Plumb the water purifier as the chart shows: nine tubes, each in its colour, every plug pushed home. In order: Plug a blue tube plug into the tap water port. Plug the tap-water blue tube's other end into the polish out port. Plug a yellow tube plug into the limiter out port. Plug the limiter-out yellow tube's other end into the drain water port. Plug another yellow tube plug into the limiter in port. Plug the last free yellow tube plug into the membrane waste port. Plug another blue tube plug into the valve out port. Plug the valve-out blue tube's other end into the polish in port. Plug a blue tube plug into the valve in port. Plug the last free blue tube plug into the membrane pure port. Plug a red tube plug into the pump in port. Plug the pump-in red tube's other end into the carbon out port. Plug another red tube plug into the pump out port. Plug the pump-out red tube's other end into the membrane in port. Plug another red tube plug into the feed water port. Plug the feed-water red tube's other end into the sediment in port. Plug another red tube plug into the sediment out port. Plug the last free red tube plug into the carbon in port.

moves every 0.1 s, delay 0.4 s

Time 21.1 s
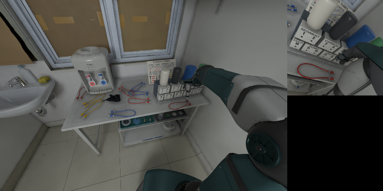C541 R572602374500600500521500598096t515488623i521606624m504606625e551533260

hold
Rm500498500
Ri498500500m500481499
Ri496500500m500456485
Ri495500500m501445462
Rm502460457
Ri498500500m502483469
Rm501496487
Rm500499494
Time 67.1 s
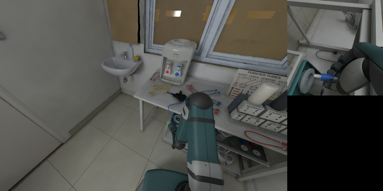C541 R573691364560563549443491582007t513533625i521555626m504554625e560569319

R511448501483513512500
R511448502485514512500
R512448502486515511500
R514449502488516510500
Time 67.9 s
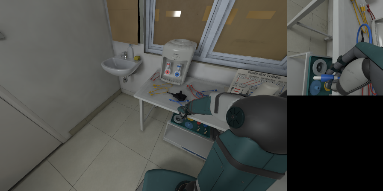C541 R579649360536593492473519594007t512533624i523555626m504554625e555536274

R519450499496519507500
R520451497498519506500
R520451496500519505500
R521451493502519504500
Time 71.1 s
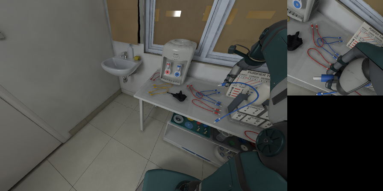C541 R607567351482598492564518575007t512533624i523555626m504555625e555533259

hold
hold
hold
hold
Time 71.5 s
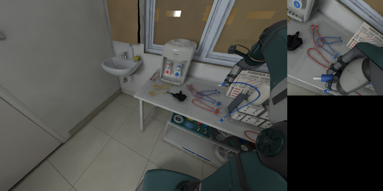C541 R607567351482598492564518575007t512533624i523555626m504555625e555533259

hold
hold
hold
hold
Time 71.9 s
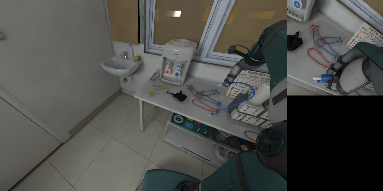C541 R607567351482598492564518575007t512533624i523555626m504555625e555533259

hold
hold
hold
hold
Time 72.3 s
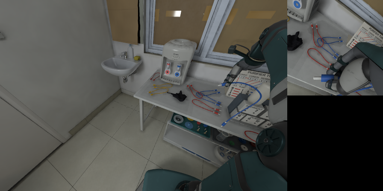C541 R607567351482598492564518575007t512533624i523555626m504555625e555533259

hold
hold
hold
hold
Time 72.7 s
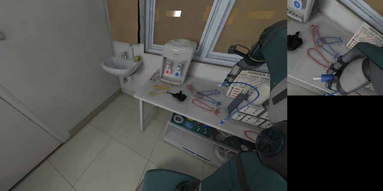C541 R607567351482598492564518575007t512533624i523555626m504555625e555533259

hold
hold
hold
hold
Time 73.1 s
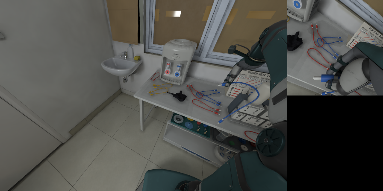C541 R607567351482598492564518575007t512533624i523555626m504555625e555533259

hold
hold
R501492491500501500500
R501483480500503500500
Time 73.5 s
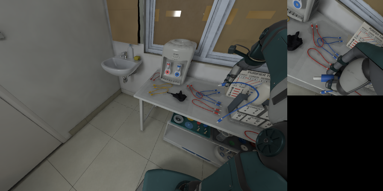C541 R607567351482598492564518575007t512533624i523555626m504555625e555533259

R504474469500505500500
R509472463500507500500
R521478459500511500500
R533486458500513499500
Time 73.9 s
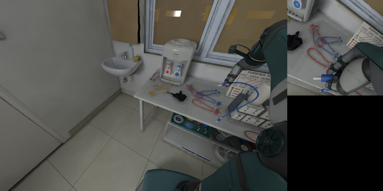C542 R607566350482598492564518574007t512533624i523555626m504555625e554533258

R542495460500515499500
R547501462500516499500
R550505462500515499500
R552506462500515498500
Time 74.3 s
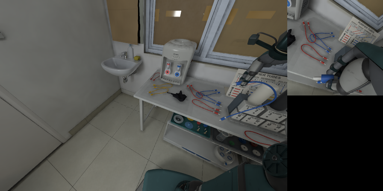C541 R611555336481598495572517567007t512533624i523555626m504555625e551532252

R553507462500515498500
R552507462500514498500
R552507462500513498500
R550507462500512498500
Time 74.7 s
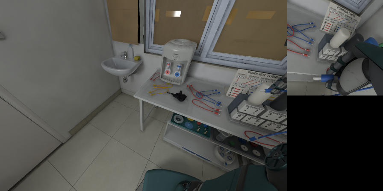C541 R626554322481598499584517551007t512533624i523555626m504555625e551532252

R542506468500510498500
R532505475500507498500
R518503485500504499500
R507501492
